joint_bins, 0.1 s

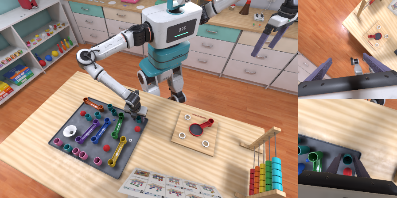R joints 91 84 -122 113 -93 63 -107, 305 -395 31, -11 11 -99, 71 70 0, 49. L joints 138 32 -122 74 -52 99 -147, 496 245 439, 0 0 -100, 0 -100 0, 128. Torso joints 341. Base. Camera 796 -585 899, -54 30 -78, 50 87 -2

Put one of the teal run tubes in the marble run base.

128 128 128 128 128 128 128 18 128 128 128 128 128 128 128 255 128 128 128 128
